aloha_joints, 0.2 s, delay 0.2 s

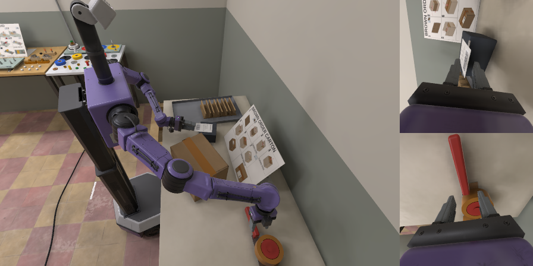R joints 77 72 83 50 65 85 -121, 455 -706 94, -5 -18 -98, 97 -24 0, 52. L joints 44 36 79 112 -67 66 -5, 451 -20 79, 85 -49 -19, -16 10 -98, 30. Torso joints 809. Base. Camera 102 -857 961, 30 63 -72, 91 -42 1
[0.774, 0.628, 1.375, 1.947, -1.167, 1.157, -0.086, 0.32, 1.348, 1.260, 1.441, 0.867, 1.127, 1.476, -2.110, 0.56, 0.809, 0.000, 0.000, 0.000]

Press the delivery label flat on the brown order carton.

[0.798, 0.591, 1.383, 1.900, -1.128, 1.133, -0.076, 0.32, 1.348, 1.260, 1.441, 0.867, 1.127, 1.476, -2.111, 0.56, 0.809, 0.000, 0.000, 0.000]
